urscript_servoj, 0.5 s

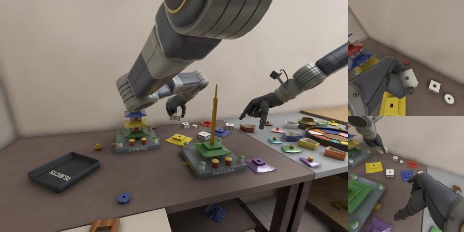R joints 64 99 -130 126 12 -28 122, 398 -154 122, 0 42 -91, 100 0 0, 71, tips 15 -12 123, 15 104 124, 6 44 74, -10 40 66, -21 39 60. L joints 14 60 -78 70 14 -84 122, 643 84 97, 37 -22 -90, -52 -85 -1, 31, tips 15 -15 124, 15 -76 125, 6 -45 63, -10 -42 56, -22 -41 51. Torso joints 562. Camera -125 319 334, 92 -27 -29, -28 -96 1
servoj([1.1137, 1.7312, -2.2726, 2.1964, 0.2042, -0.4847, 2.1335]) # right
rq_move(66) # right
set_thumb([0.015, -0.012, 0.123]) # right
set_index([0.015, 0.104, 0.124]) # right
set_middle([0.006, 0.044, 0.074]) # right
set_ring([-0.010, 0.040, 0.066]) # right
set_little([-0.021, 0.039, 0.060]) # right
servoj([0.2357, 1.0452, -1.3543, 1.2173, 0.2379, -1.4746, 2.1330]) # left
rq_move(174) # left
set_thumb([0.015, -0.015, 0.124]) # left
set_index([0.015, -0.076, 0.125]) # left
set_middle([0.006, -0.045, 0.063]) # left
set_ring([-0.010, -0.042, 0.056]) # left
set_little([-0.022, -0.041, 0.051]) # left
set_torso([0.562])

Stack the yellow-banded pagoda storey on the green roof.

servoj([1.1132, 1.7261, -2.2746, 2.1945, 0.2006, -0.4868, 2.1326]) # right
rq_move(67) # right
set_index([0.015, 0.105, 0.124]) # right
servoj([0.4862, 1.0495, -1.4317, 1.5486, 0.3373, -1.3500, 1.8273]) # left
rq_move(214) # left
set_thumb([0.016, -0.038, 0.120]) # left
set_index([0.017, -0.054, 0.120]) # left
set_ring([-0.011, -0.043, 0.056]) # left
set_little([-0.021, -0.042, 0.051]) # left
set_torso([0.563])
